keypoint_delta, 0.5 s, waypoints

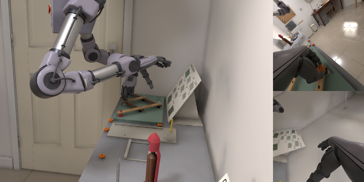R 112 344 1278, 65 71 27, 44 -64 63, 96, tips 15 -12 123, 26 105 124, 5 106 125, -16 106 122, -40 102 103. L -29 626 1768, -1 100 0, 34 0 94, 19, tips 15 -30 124, 22 -65 125, 5 -63 125, -12 -43 55, -28 -40 51. Base. Camera 690, 2 31 95, 100 -6 0

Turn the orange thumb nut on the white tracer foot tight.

R500500500i500500500m500500500r500500500 L497500499475501506528501496t500503500i500497500m500497500r500500500l500500500 B500500500
